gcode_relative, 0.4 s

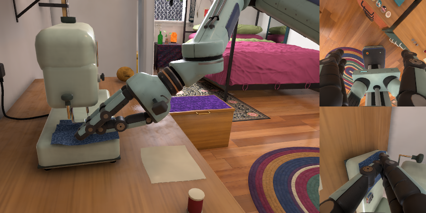R 359 -750 75, 57 -57 -59, 37 -46 80, 0, tips 0 25 175, 15 28 192, -15 24 191. L 528 -5 372, 0 0 -100, 0 -100 0, 152, tips 0 92 177, 15 -91 178, -15 -91 178. Camera 690 -418 320, -81 -46 -36, -50 86 4

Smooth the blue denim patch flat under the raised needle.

T1 G91 G1 X-6.2 Y5.5 Z11.4 A0.5 B0.9 C0.1 S0.0
T1 M100 (thumb) 0.0 -1.2 1.6
T1 M100 (middle) 0.0 -1.5 -1.2
T2 G91 G1 X0.0 Y-0.1 Z0.0
